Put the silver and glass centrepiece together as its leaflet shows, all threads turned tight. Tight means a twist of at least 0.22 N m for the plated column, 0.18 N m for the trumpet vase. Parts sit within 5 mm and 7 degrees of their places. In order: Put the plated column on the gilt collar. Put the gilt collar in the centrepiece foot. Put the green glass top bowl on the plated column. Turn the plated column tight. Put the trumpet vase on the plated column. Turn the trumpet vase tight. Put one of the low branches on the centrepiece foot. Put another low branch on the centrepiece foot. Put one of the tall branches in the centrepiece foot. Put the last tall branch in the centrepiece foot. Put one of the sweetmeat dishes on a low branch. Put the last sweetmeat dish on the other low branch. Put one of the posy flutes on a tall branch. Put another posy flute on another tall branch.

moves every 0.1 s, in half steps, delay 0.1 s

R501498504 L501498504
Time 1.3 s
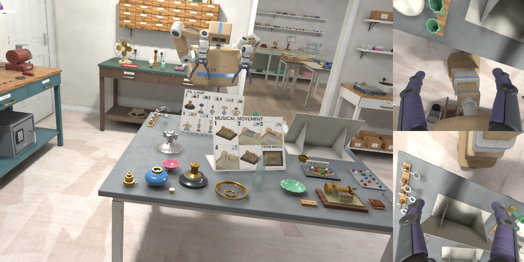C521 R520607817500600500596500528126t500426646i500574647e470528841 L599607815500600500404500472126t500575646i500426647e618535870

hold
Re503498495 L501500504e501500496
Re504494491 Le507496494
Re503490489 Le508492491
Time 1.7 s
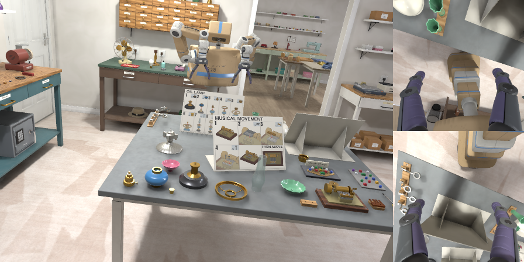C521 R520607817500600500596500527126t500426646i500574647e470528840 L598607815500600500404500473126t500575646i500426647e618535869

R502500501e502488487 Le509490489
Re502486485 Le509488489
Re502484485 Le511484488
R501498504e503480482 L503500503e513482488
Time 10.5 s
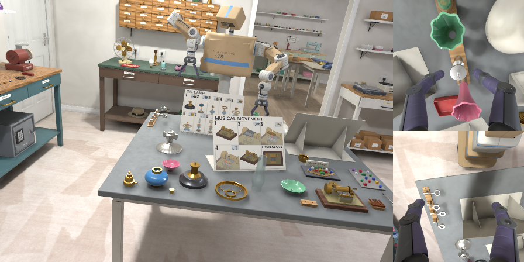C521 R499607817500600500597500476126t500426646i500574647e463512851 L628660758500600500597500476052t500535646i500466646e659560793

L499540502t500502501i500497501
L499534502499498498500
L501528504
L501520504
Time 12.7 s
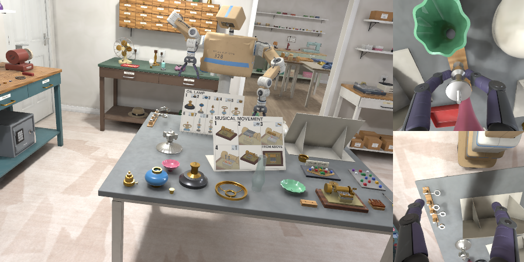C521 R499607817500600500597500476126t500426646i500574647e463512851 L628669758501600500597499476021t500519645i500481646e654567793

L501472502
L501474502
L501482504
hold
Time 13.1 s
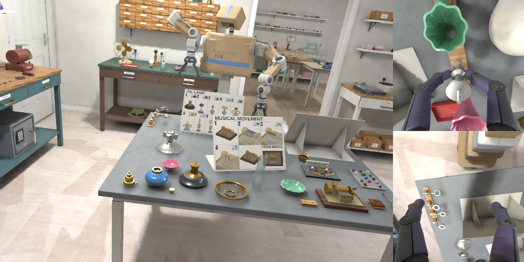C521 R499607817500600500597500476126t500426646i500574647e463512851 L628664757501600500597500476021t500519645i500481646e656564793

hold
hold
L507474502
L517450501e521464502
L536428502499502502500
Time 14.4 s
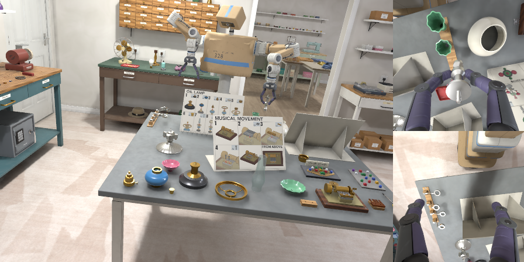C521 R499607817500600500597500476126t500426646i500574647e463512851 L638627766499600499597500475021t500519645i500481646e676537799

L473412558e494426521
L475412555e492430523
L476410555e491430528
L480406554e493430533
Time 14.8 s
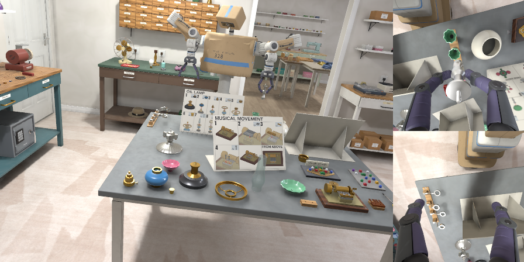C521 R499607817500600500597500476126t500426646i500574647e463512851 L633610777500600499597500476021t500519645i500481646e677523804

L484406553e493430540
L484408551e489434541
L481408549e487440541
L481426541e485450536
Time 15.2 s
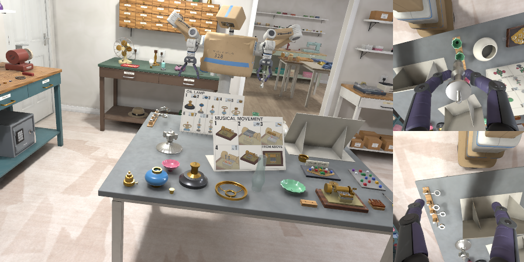C521 R499607817500600500597500476126t500426646i500574647e463512851 L630591788500600499597500475021t500519645i500481646e677509813

L482446532e483460528
L489470518502500499500e486476515
L496488507e490492503
Le494498500
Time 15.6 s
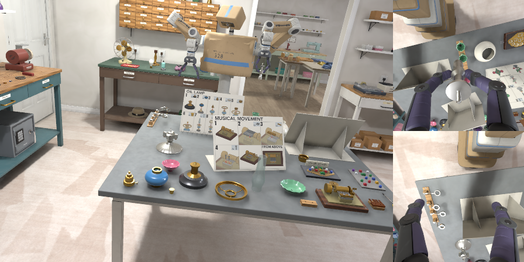C521 R499607817500600500597500476126t500426646i500574647e463512851 L627580794500600500597500475021t500519645i500481646e675500820

hold
hold
hold
B499498501
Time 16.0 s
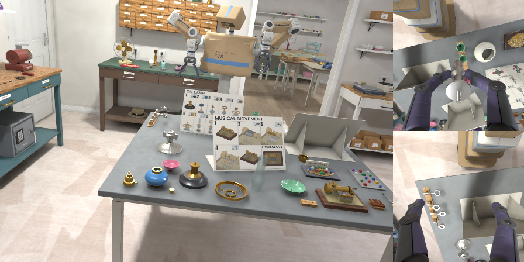C521 R499607817500600500597500476126t500426646i500574647e463512851 L627580794500600500597500476021t500519645i500481646e675500820

B497494503
B495489506
B493485508
B491481511
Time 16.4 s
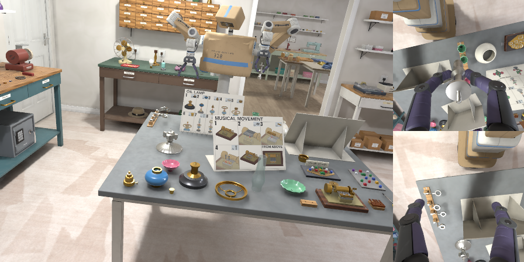C521 R497607818500600500597500477126t500426646i500574647e461512852 L625580797500600500597500477021t500519645i500481646e673500822

B489476513
B487472516
B486468518
B484464520
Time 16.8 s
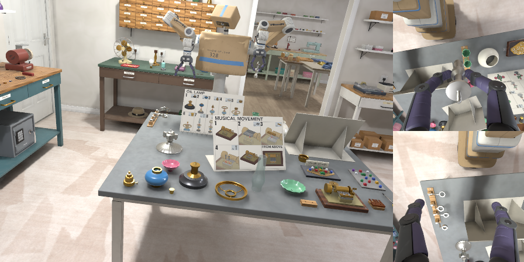C521 R491607822500600500598500481126t500426646i500574647e454512854 L620580806500600500598500481021t500519645i500481646e667500833

B482460522
L495496506 B480457523
B479453525
B478451527
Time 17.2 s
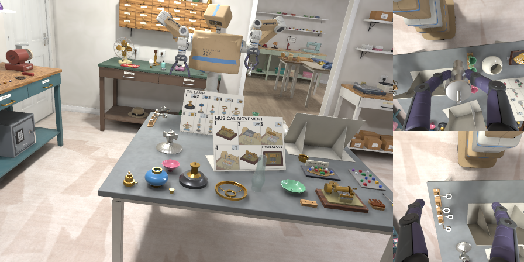C521 R480607828500600500599500488126t500426646i500574647e442512857 L610580820500600500599500487021t500519645i500481646e656500849

B477448528
B476445530
B475444531
B474442532
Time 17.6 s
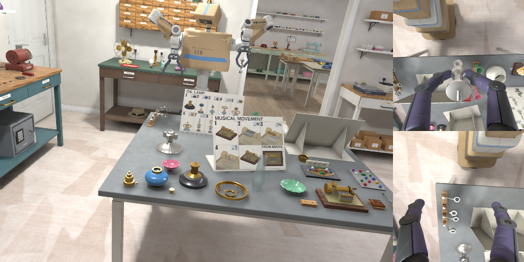C521 R466607835500600500600500496126t500426646i500574647e426512860 L596580838500600500600500495021t500519645i500481646e640500870

B474440532
B474439533
B473438534
B472438534
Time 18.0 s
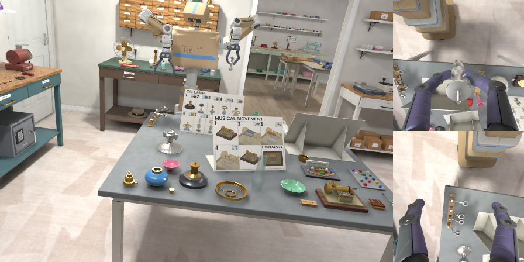C521 R449607841500600500600500506126t500426646i500574647e407512862 L578580856500600500600500505021t500519645i500481646e619500892

B473439533
B473439533
B474440533
B473439534
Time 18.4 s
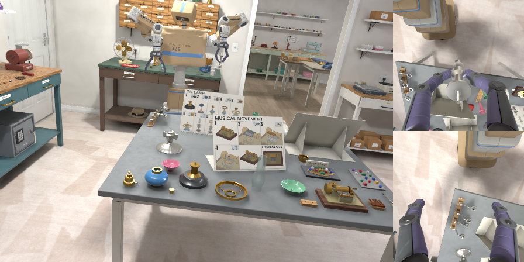C521 R431607845500600500599500515126t500426646i500574647e388512863 L558580873500600500599500515021t500519645i500481646e596500913

B474441533
B475444530
B476445529
B477448528
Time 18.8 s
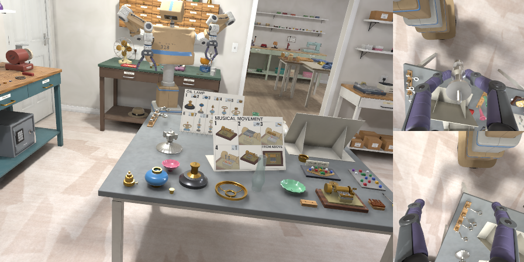C521 R414607848500600500597500525126t500426646i500574647e369512861 L537580888500600500597500524021t500519645i500481646e571500931

B478449528
B479454526
B480456524
B482461521
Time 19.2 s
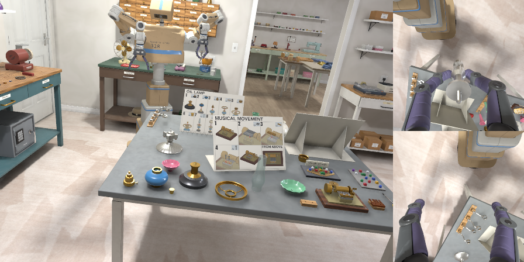C521 R399607849500600500595500532126t500426646i500574647e353512858 L519580898500600500595500532021t500519645i500481646e549500944

B483463520
B485467519
B487471516
B489475513
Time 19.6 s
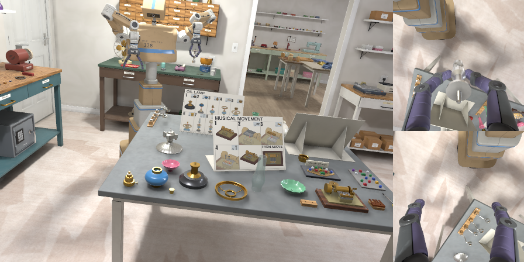C521 R388607849500600500593500538126t500426646i500574647e341512856 L506580905500600500593500537021t500519645i500481646e532500953

B491480511
B493484509
B495488507
B497494504
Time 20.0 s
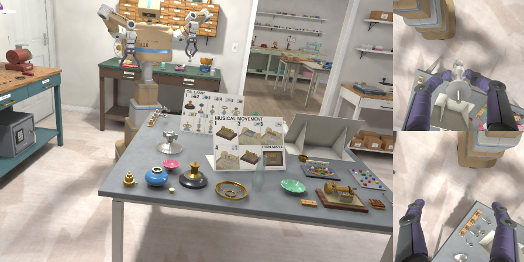C521 R383607848500600500592500540126t500426646i500574647e335512854 L498580908500600500592500540021t500519645i500481646e522500957

B498497502
B499495505
B500489511
B500481519
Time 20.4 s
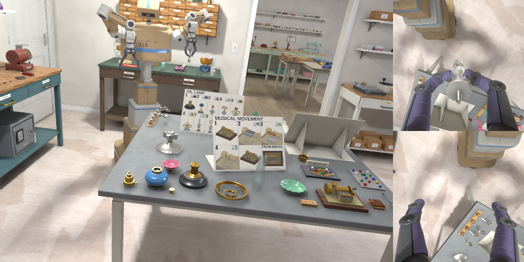C521 R382607848500600500591500542126t500426646i500574647e333512853 L497580909499600500591500541021t500519645i500481646e519500959

B500473527
B500466535
B499460541
B499453548
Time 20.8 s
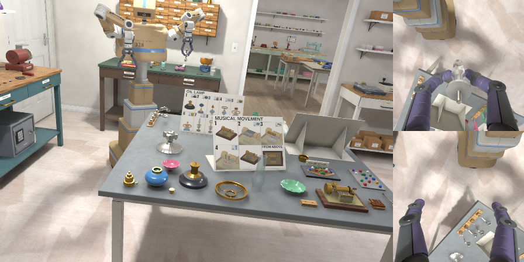C521 R379607842500600500587500549126t500426646i500574647e331512843 L488580912500600500587500549021t500519645i500481646e508500963

B500447554
Lt500473486i500537480 B501443558
B501437563
B501433568
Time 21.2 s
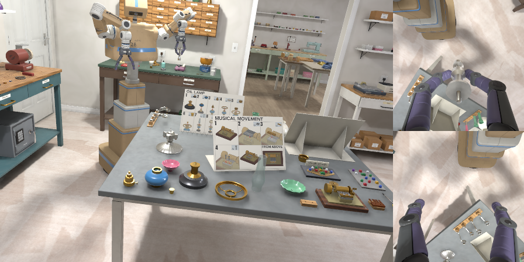C521 R377607830500600500578500563126t500426646i500574647e328512825 L473580917499600500578500562021t500519645i500481646e486500970

B501432569
B501428572
B501428573
B501426576
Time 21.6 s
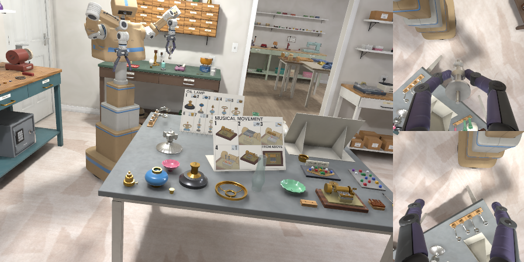C521 R376607814500600500564500577126t500426646i500574647e330512800 L452580919500600500564500577021t500518645i500481646e454500973

B501427574
B501428572
B501430571
B501433568
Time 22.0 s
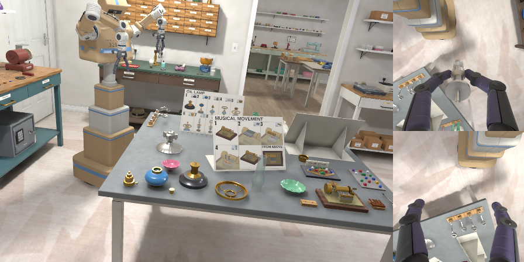C521 R378607797500600500546500589126t500426646i500574647e336512774 L430580916500600500546500589021t500518645i500481646e421500970

B501437564
B500442559
B500447554
B500451550
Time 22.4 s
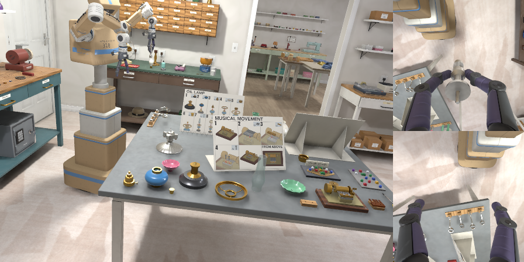C521 R383607784500600500529500596126t500426646i500574647e347512753 L413580910500600500529500596021t500518645i500481646e393500961

B500459541
B500464536
B499472528
B499479521
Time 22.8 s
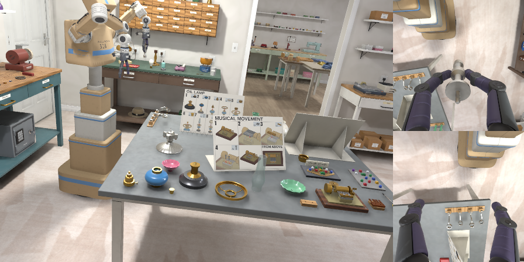C521 R388607776500600500517500599126t500426646i500574647e356512739 L402580905500600500518500598021t500518645i500481646e375500952

B500487513
B500494506
B500497502
B500495500
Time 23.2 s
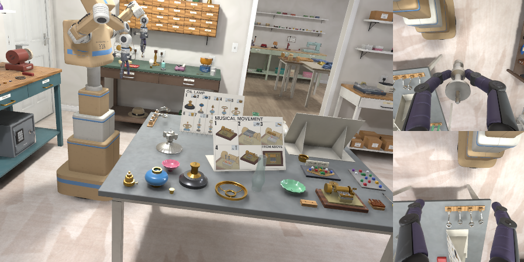C521 R389607774500600500514500599126t500426646i500574647e359512735 L399580903500600500515500599021t500518645i500481646e369500949

B500490500
B499485501
B499481502
B499477502
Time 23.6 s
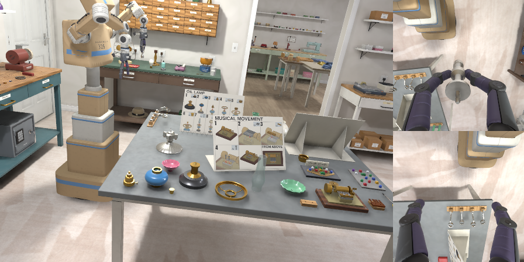C521 R388607769500600500514500599126t500426646i500574647e359512731 L398580899500600500514500599021t500518645i500481646e368500945

B499473502
B499469502
B499464503
B499460503
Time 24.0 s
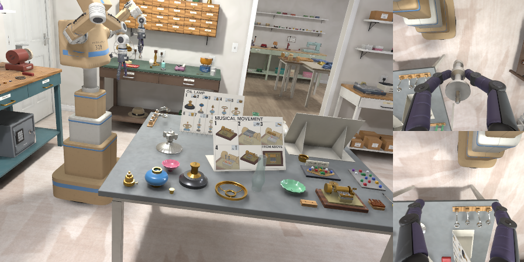C521 R387607758500600500513500599126t500426646i500574647e357512720 L396580888500600500514500599021t500518645i500481646e365500934

B499456503
B499453504
B499450504
B499446504
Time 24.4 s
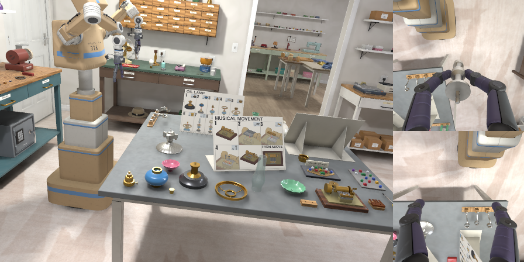C521 R385607740500600500512500599126t500426646i500574647e356512703 L392580870500600500513500599021t500518645i500481646e362500917

B498443505
B498439505
B498437505
B499433505
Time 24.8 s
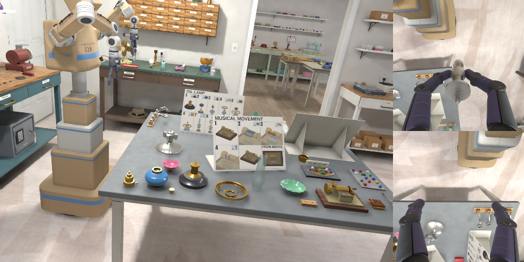C521 R382607717500600500511500599126t500426646i500574647e354512680 L388580847500600500511500599021t500518645i500481646e357500894

B498431506
B498429506
B498429506
B498427506
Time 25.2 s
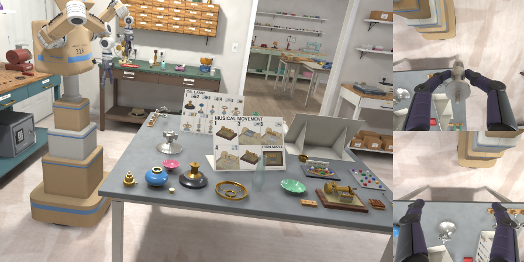C521 R379607689500600500509500600126t500426646i500574647e352512653 L383580819500600500510500600021t500518645i500481646e351500867

B498426505
B498423506
B498424506
B498422506
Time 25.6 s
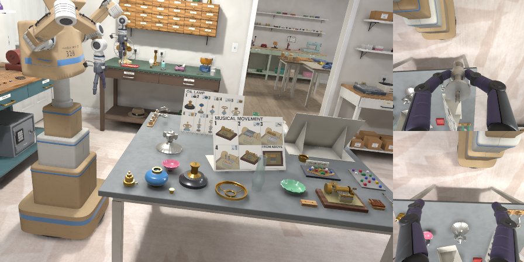C521 R377607660500600500507500600126t500426646i500574647e350512623 L379580789500600500508500600021t500518645i500481646e346500837

B498422506
B498423506
B498422507
B498421507
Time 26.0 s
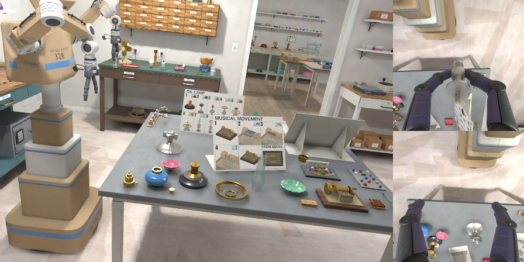C521 R375607628500600500505500600126t500426646i500574647e349512591 L374580758500600500506500600021t500518645i500481646e341500805

B498422506
B498426506
B498425506
B498426506
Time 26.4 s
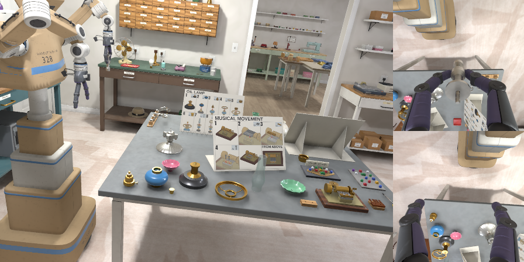C521 R374607598500600500503500600126t500426646i500574647e348512560 L371580727500600500504500600021t500518645i500481646e336500773

B498427506
B499431505
B499432505
B498434505
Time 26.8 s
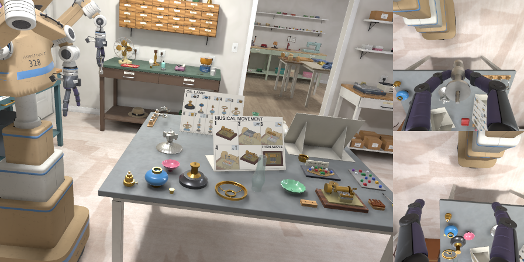C521 R373607569500600500502500600126t500426646i500574647e348512531 L368580699500600500503500600021t500518645i500481646e333500744

B498436506
B498439505
B499442505
B499445504
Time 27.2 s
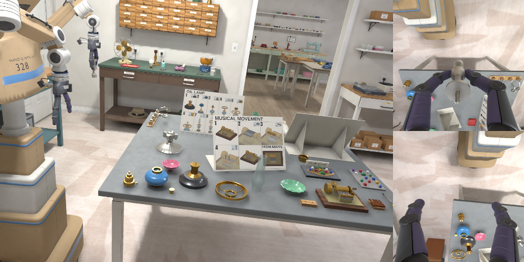C521 R373607544500600500500500600126t500426646i500574647e349512505 L366580674500600500501500600021t500518645i500481646e330500718

B499450504
B498453504
B498456504
B499460503
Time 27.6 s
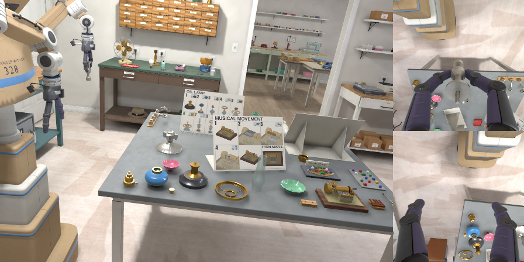C521 R373607524500600500499500600126t500426646i500574647e349512484 L364580654500600500500500600021t500518645i500481646e328500697

B499465503
B499468502
B499472502
B500476502
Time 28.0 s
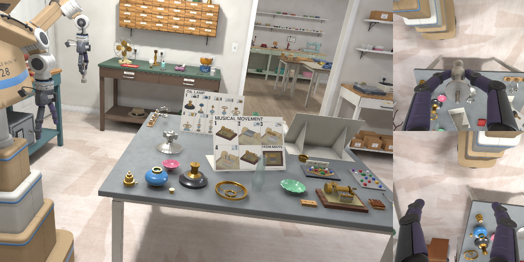C521 R373607510500600500498500600126t500426646i500574647e350512469 L364580640500600500499500600021t500518645i500481646e326500682

B500481502
B499486501
B499490501
B500494501
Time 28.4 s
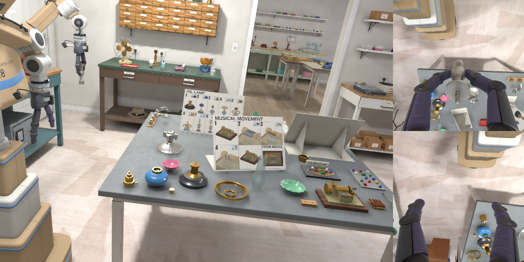C521 R374607503500600500498500600126t500426646i500574647e350512461 L363580632500600500499500600021t500518645i500481646e326500673

hold
hold
hold
hold
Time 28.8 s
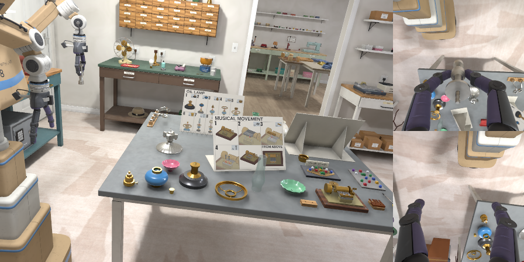C521 R374607502500600500498500600126t500426646i500574647e350512459 L363580632500600500499500600021t500518645i500481646e326500672

hold
hold
B500498502
B499491508
B498481518
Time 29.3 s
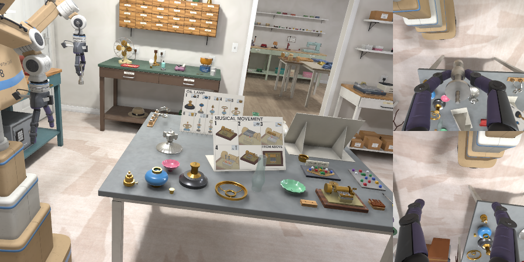C521 R374607503500600500498500600126t500426646i500574647e351512459 L363580632500600500498500600021t500518645i500481646e325500672

B497469529
B496460537
B495450546
B495445551
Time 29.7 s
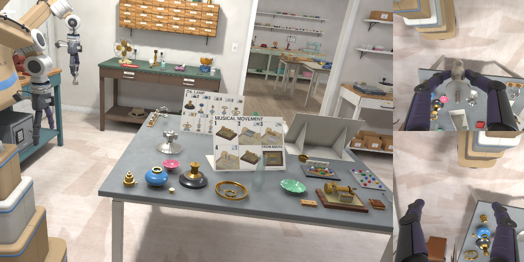C521 R377607498500600500490500599126t500426646i500574647e357512452 L356580626500600500491500600021t500518645i500481646e316500662

B495439557
B495436559
B495435560
B496437559
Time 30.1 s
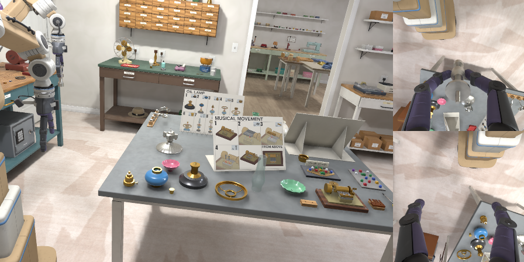C521 R385607488500600500474500597126t500426646i500574647e373512440 L344580611500600500475500597021t500518645i500481646e298500641

B496440555
B495445550
B495452545
B497462536
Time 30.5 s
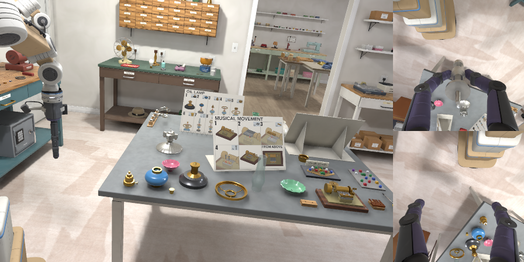C521 R395607479500600500459500591126t500426646i500574647e390512430 L335580594500600500460500591021t500518645i500481646e285500616

Lt500474487i500538479 B497472526
B498483515
B499492507
B500495505
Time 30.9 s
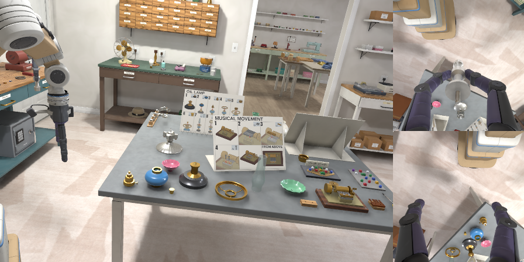C521 R401607475500600500452500588126t500426646i500574647e400512427 L331580584500600500452500588021t500518645i500481646e279500603

B501491510
B502483516
B503476523
B503470530
